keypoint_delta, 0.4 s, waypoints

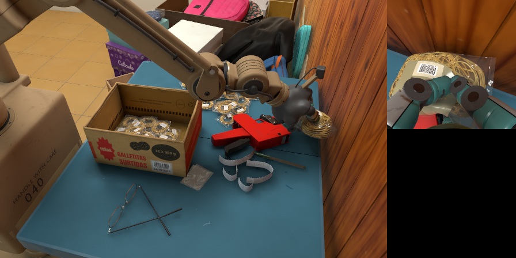R 291 508 586, 78 62 7, -23 39 -89, 8, tips 0 -9 115, 6 3 118, -23 14 118. Camera 630, -1 68 73, 100 2 0

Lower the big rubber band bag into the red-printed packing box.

R494465499498502493502496507t500517485i474485465m525486477
